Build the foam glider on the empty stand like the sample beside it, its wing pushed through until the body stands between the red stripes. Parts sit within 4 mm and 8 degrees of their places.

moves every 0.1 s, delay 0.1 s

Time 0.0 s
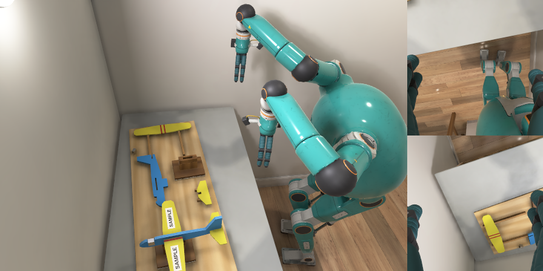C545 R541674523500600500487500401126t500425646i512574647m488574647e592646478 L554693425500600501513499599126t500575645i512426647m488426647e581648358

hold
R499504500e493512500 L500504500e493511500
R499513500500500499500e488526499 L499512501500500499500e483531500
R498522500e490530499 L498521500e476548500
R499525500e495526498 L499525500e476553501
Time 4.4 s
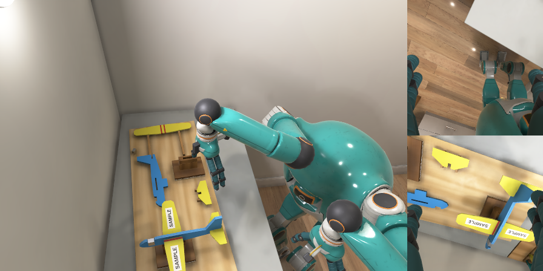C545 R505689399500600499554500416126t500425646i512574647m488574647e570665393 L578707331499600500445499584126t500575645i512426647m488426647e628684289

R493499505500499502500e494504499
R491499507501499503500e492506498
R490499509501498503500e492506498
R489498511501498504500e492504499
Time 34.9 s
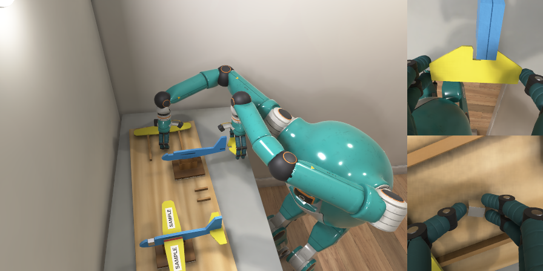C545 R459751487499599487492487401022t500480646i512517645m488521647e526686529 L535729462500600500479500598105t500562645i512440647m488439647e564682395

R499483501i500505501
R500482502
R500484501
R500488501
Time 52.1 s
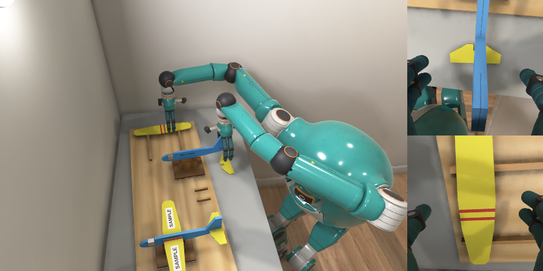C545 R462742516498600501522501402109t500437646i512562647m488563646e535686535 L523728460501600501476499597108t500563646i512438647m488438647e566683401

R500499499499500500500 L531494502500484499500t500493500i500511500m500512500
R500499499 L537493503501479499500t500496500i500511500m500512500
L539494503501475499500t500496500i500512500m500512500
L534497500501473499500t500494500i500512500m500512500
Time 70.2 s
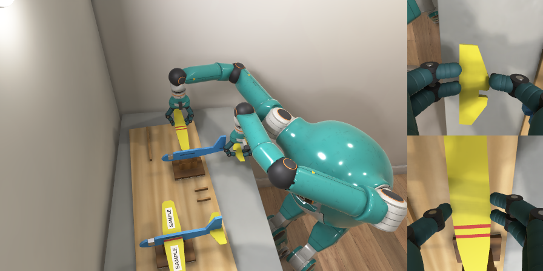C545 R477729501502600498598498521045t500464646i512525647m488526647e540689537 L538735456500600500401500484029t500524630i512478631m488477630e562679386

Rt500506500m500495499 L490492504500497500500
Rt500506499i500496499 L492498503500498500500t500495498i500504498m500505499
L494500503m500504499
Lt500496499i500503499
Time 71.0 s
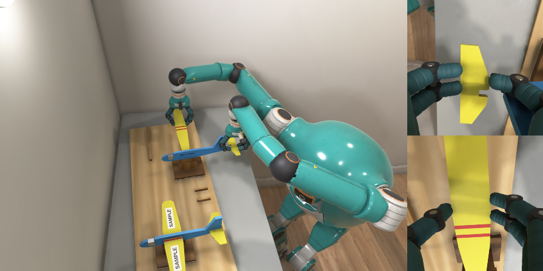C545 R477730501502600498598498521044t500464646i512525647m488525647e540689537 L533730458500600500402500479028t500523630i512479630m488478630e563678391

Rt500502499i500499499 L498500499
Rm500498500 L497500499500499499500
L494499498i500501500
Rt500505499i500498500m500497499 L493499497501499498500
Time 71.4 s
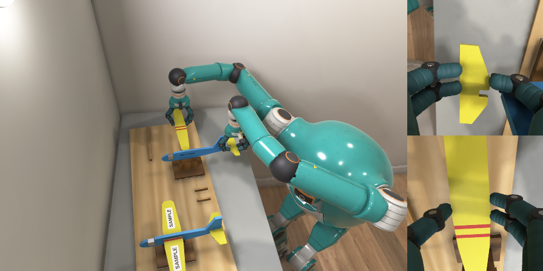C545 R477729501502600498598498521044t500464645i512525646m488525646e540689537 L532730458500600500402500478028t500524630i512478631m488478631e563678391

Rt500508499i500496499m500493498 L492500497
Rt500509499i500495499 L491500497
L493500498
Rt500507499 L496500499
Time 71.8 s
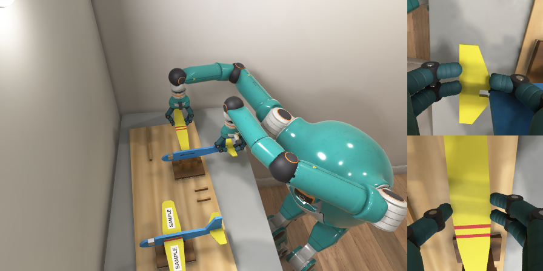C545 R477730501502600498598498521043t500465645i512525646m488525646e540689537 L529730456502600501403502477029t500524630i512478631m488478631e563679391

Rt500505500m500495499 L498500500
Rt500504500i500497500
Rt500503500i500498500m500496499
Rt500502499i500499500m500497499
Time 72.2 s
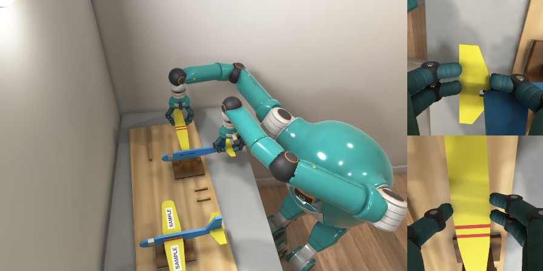C545 R477730501502600498598498521043t500465646i512524646m488525646e540689537 L528730456502600501403502477029t500524630i512478631m488478631e563679392

Rm500498500
Rt500501500i500499500 L499500500i500501499m500502499
Rt500502500 L497500499500500499500
Rt500504500m500496499 L495501499
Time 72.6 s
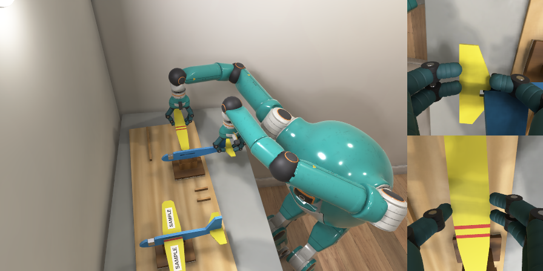C545 R477730501502600498598498521044t500464645i512524647m488525647e540689537 L528730456502600501403502477029t500524630i512478631m488478631e563679392

L493501499500500498500
Ri500498499 L492500498t500497499i500502499m500503498
Rm500497499 L492500498t500496499i500503499
Rt500503499 L491500497
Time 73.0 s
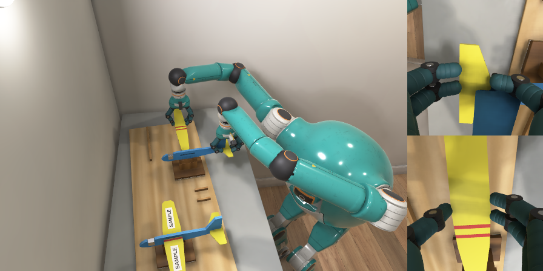C545 R477730501502600498598498521044t500464646i512525647m488525647e540689537 L525730456505600501403505477030t500525630i512478631m488477631e564680394

Ri500499500 L491500497t500495498m500504498
Rt500505499i500498500m500496499 L492500498i500504499
Rt500507500i500497500m500495499 L495500499
Rt500508499i500495499m500494499
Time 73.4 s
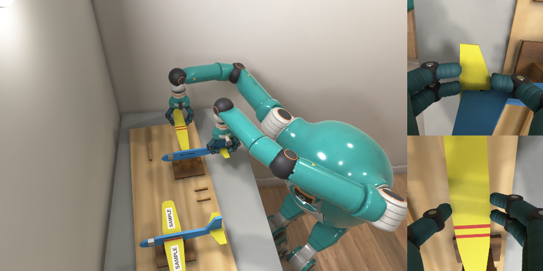C545 R477730501502600498598498521044t500464645i512525647m488525647e540689537 L521730454505600501403505477030t500525630i512478631m488478630e564681396

Rt500507499 L499500500
Rt500505499i500496499m500495499
Rt500503499i500498499m500496499
Rt500502500i500499500m500497499 Lt500497498i500502499m500503499
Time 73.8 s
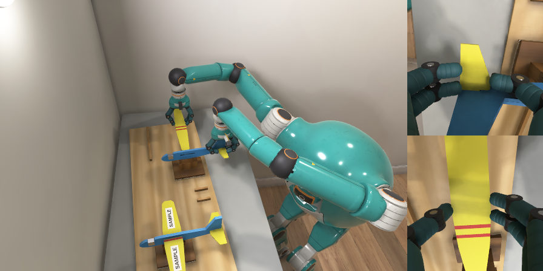C545 R477729501502600498598498521043t500465645i512524647m488525647e540689537 L521730454504600501403504477029t500524630i512478631m488478630e565681397

Rt500502500 Lt500499500i500501500m500501500
L499500499t500501500i500499500m500499500
Rt500503500 Lt500503500i500497500m500498500
Rt500504499 Lt500504500i500496500m500496500
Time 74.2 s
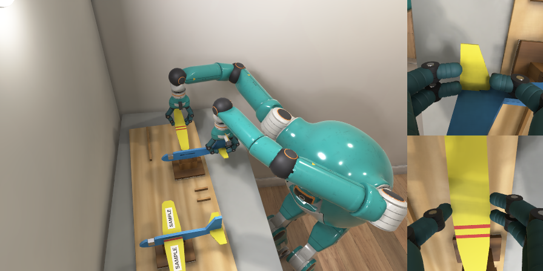C545 R477730501502600498598498521044t500464646i512525647m488525646e540689537 L520730454504600501403504477029t500524630i512478631m488478630e565681397

Ri500498499 Lt500505500i500495500m500495500
Lt500509502i500488505m500488506
Rm500496499 L501497498t500509504i500489505
Rt500505499i500497499m500495499 L503492495
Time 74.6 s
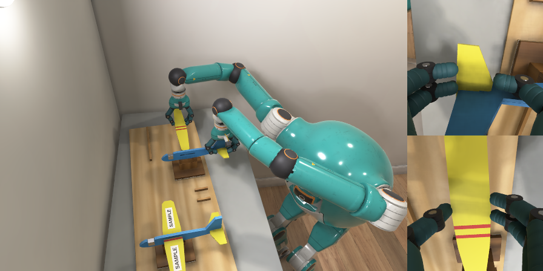C545 R477730501502600498598498521044t500464645i512525646m488526646e540689537 L520730454504600501403504477040t500530631i512473632m488472631e564681397

Rt500507499i500496499 L506484491
Rm500494498 L510477487
L517470484
L524466482
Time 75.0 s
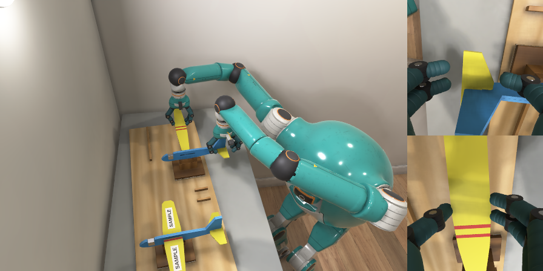C545 R477730501502600498598498521043t500464645i512525646m488525646e540689537 L523724450504600501403504477055t500537634i512464636m488465636e564677391

Rm500495499 L531470480t500501500
Rt500506499 L535477480
Rt500505500 L534487482
Ri500497500 L531496485
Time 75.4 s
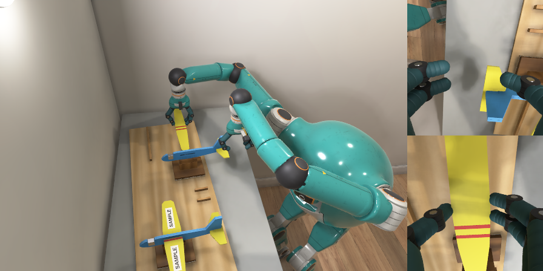C545 R477730501502600498598498521043t500465645i512524646m488525646e540689537 L536711442503600501403503477056t500537634i512464636m488465636e564668376

Rt500504500 L523502489
Ri500498500m500496500 L514504493
Rt500503500m500497500 L507503497
Rt500502500i500499500
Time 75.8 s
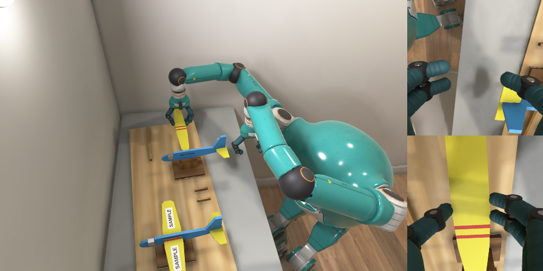C545 R477729501502600498598498521043t500464646i512524647m488525646e540689537 L546711437504600501403504477056t500537634i512464636m488465636e564667367

Rm500498500 L500500500500500499500
Ri500500499
Rt500503499
Rt500505499m500498499
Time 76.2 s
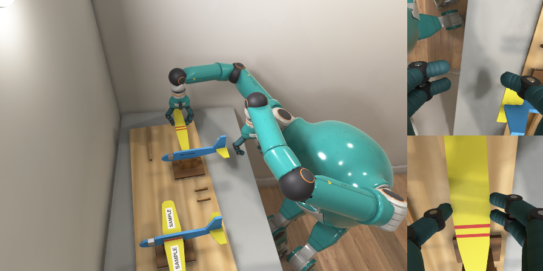C545 R477730501502600498598498521044t500464646i512525647m488525647e540689537 L547711437505600501403505477056t500537634i512464636m488465636e564667367

Rt500507498i500499500
Rt500509498
Rt500510498
hold
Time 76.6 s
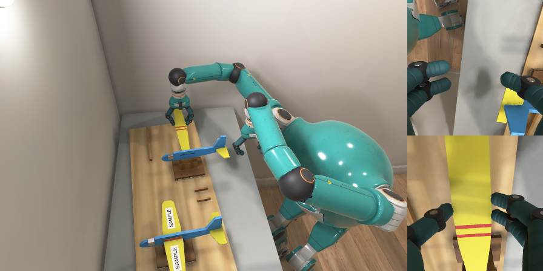C545 R477730501502600498598498521044t500466645i512526646m488527647e540689537 L547711437505600501403505477056t500537634i512464636m488465636e564667367

hold
hold
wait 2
R500500500500500499500
hold
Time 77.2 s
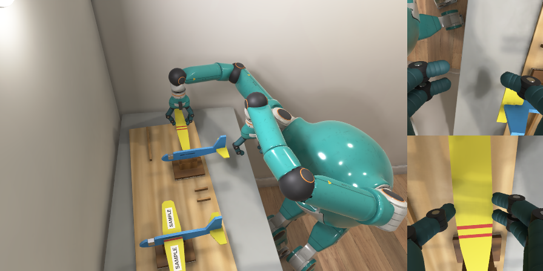C545 R477730501502600498598498521042t500468645i512527647m488528647e540689537 L547711437505600501403505477056t500537634i512464636m488465636e564667367

R499500500499499498500
hold
R499500500499499498500
hold
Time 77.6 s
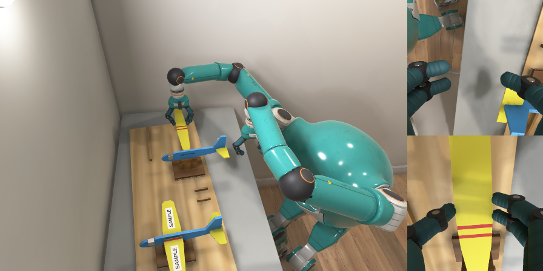C545 R477729501504600497598496522042t500469645i512527647m488528647e539688537 L547711437505600501403505477056t500537634i512464636m488465636e564667367

hold
hold
R500500499
R500500498
R500500496
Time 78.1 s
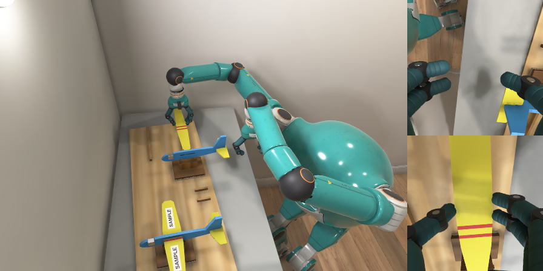C545 R477729501506600496597495522042t500469645i512527647m488528647e538688537 L547711437505600501403505477056t500537634i512464636m488465636e564667367

R500500494
R501500494
R501500495
R501500497
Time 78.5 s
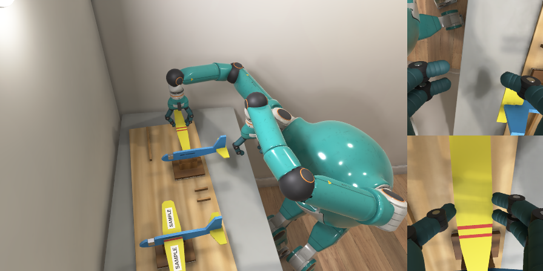C545 R477729498506600496597495522042t500469645i512527647m488528647e537688536 L547711437505600501403505477056t500537634i512464636m488465636e564667367

R500500498
R500500499
hold
hold
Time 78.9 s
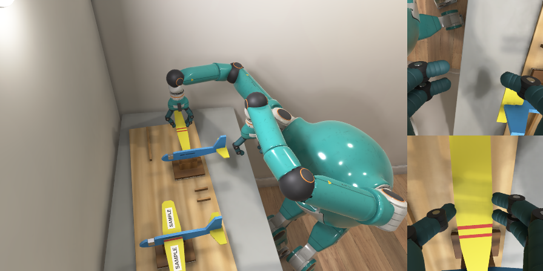C545 R477729497506600496597495522042t500469645i512527647m488528647e537687536 L547711437505600501403505477056t500537634i512464636m488465636e564667367

R501500498
R501500496
R501500492
R502500489
R503500485
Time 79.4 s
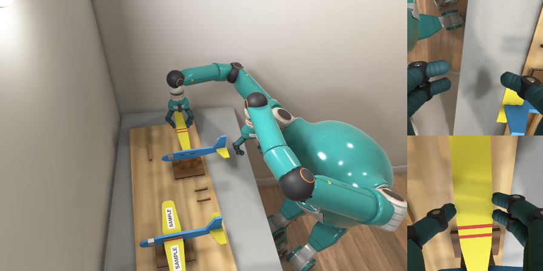C545 R477729496506600496597495522042t500469645i512527647m488528647e537687536 L547711437505600501403505477056t500537634i512464636m488465636e564667367

R504499482
R505499479500500499500
R505500478
R504500478
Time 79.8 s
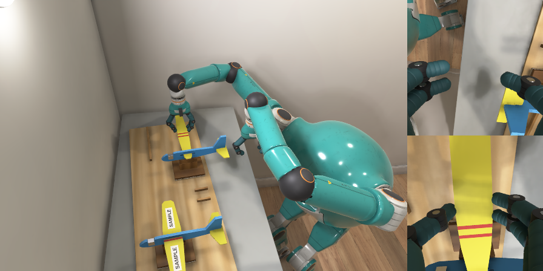C545 R479729488506600497597495522042t500469645i512527647m488528647e534686534 L547711437505600501403505477056t500537634i512464636m488465636e564667367

R505500478
R505500477
R505500477
R505500478
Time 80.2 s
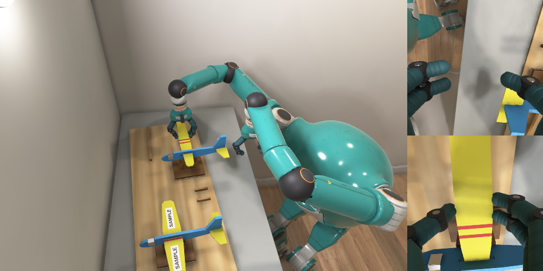C545 R481729478506600497597494522042t500469645i512527647m488528647e531684531 L547711437505600501403505477056t500537634i512464636m488465636e564667367

R505500478
R504500479
R504500480499500499500
R504500484
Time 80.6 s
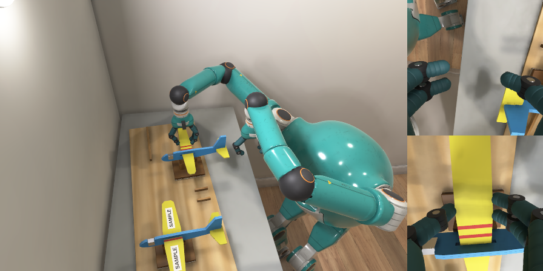C545 R483729469506600497597495522042t500469645i512527647m488528647e526683528 L547711437505600501403505477056t500537634i512464636m488465636e564667367

R503500487
R502500491
R501500494
hold
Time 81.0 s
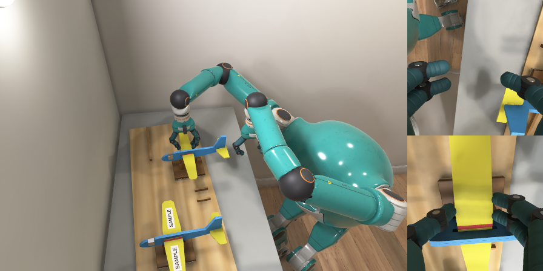C545 R484729463507600496597494522042t500469645i512527647m488528647e524682525 L547711437505600501403505477056t500537634i512464636m488465636e564667367

hold
hold
hold
hold
Rt500498501i500498500m500497500
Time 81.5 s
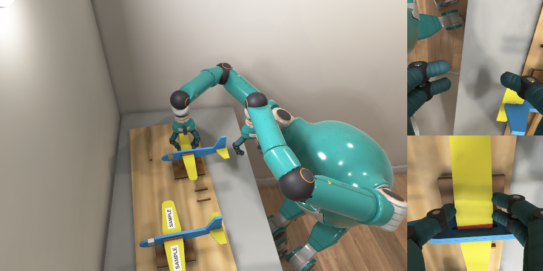C545 R484729462507600496597494522042t500469645i512527647m488528647e523681525 L547711437505600501403505477056t500537634i512464636m488465636e564667367

R499500500t500499500i500499500m500499500
Ri500501500m500501500
Rt500500499i500503500m500503500
Rt500498500i500504500m500504500
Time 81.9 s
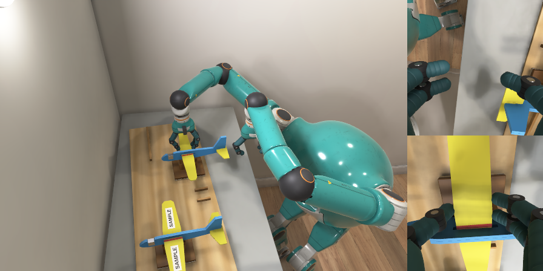C545 R484729462507600496597494522044t500467645i512528647m488529647e523681525 L547711437505600501403505477056t500537634i512464636m488465636e564667367

R500499500t500496500i500505500m500505500
R500496501t500488501i500514500m500513500
R499492503t500485501i500518500m500517500
R493488508t500489500
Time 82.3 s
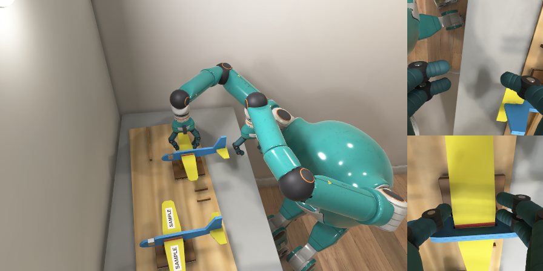C545 R484728462507600496597494522060t500460645i512536647m488537647e523681525 L547711437505600501403505477056t500537634i512464636m488465636e564667367

R487487514m500508499
R480489523
R475492532t500499500
R473496541501500501500
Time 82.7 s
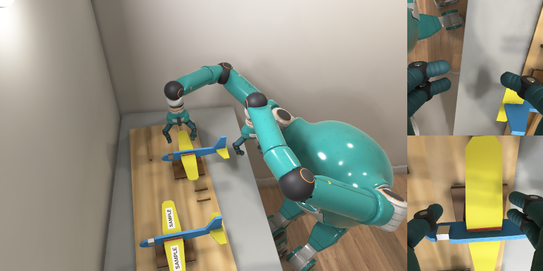C545 R477723470507600496597494522079t500452645i512548647m488548647e524681525 L547711437505600501403505477056t500537634i512464636m488465636e564667367

R473500547
R475502551e505505506
R477502550e503506504
R480501545
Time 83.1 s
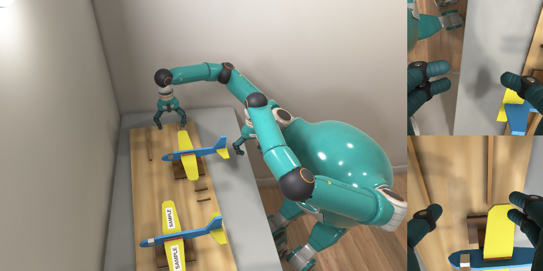C545 R466723491507600496597494522080t500451645i512548647m488548646e526682527 L547711437505600501403505477056t500537634i512464636m488465636e564667367

R484500539
R489500528
R493501517
R497501508
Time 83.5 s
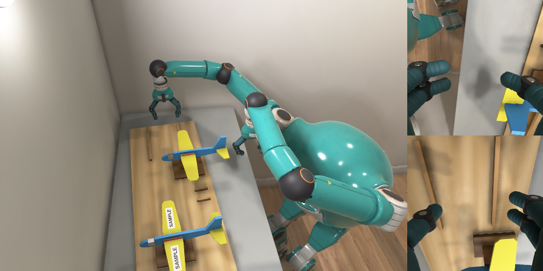C545 R460723506507600496597494522080t500451645i512548647m488548646e526683528 L547711437505600501403505477056t500537634i512464636m488465636e564667367

R499500502
hold
hold
hold
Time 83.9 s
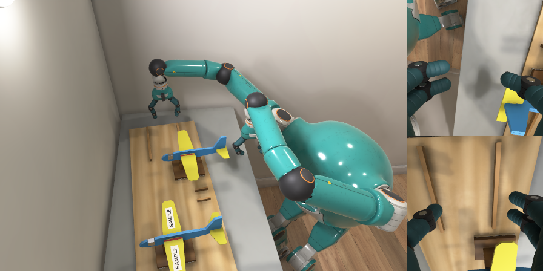C545 R460723507507600496597494522080t500451645i512548647m488548646e526683528 L547711437505600501403505477056t500537634i512464636m488465636e564667367

hold
hold
hold
hold
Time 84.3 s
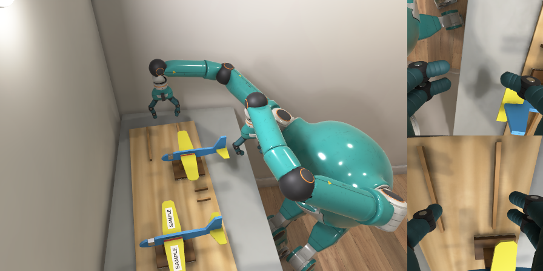C545 R460723507507600496597494522080t500451645i512548647m488548646e526683528 L547711437505600501403505477056t500537634i512464636m488465636e564667367

hold
hold
hold
hold
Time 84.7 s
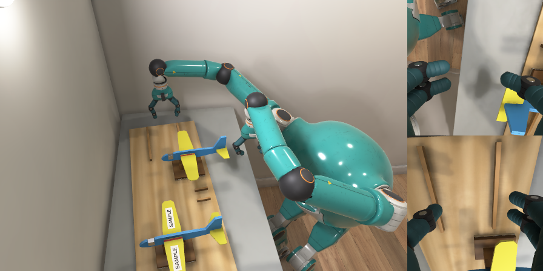C545 R460723507507600496597494522080t500451645i512548647m488548646e526683528 L547711437505600501403505477056t500537634i512464636m488465636e564667367

done
